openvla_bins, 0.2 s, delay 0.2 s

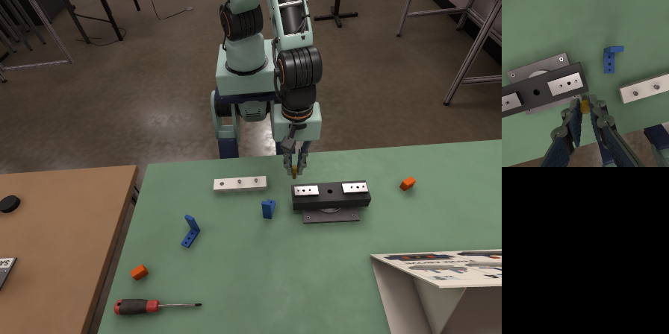R 112 0 719, 9 63 77, -99 3 10, 13. Base. Camera 705, -10 -63 -77

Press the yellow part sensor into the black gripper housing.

157 135 127 128 127 126 0 128 128 128
